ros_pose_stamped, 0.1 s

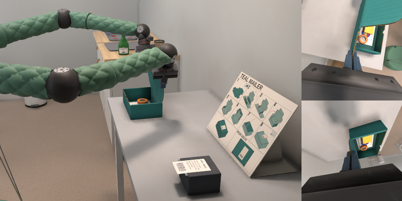R 980 -152 182, 6 53 -85, -100 6 -3, 2. L 980 181 183, 6 -53 -85, -100 -3 -4, 2. Base. Camera 596 -1660 700, 20 91 -36, 98 -21 0
right_pose: {position: {x: 0.9795, y: -0.1516, z: 0.1824}, orientation: {x: -0.661, y: 0.698, z: 0.179, w: 0.210}}
right_gripper: {position: 0.0022}
left_pose: {position: {x: 0.9798, y: 0.1810, z: 0.1832}, orientation: {x: 0.687, y: -0.672, z: 0.212, w: 0.176}}
left_gripper: {position: 0.0022}
base: {forward: 0.0000, left: 0.0000, turn_left: 0.000}

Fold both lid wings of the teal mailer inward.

right_pose: {position: {x: 0.9758, y: -0.1506, z: 0.1816}, orientation: {x: -0.634, y: 0.722, z: 0.171, w: 0.216}}
right_gripper: {position: 0.0000}
left_pose: {position: {x: 0.9758, y: 0.1800, z: 0.1823}, orientation: {x: 0.711, y: -0.645, z: 0.223, w: 0.167}}
left_gripper: {position: 0.0003}
base: {forward: -0.0001, left: 0.0000, turn_left: 0.000}
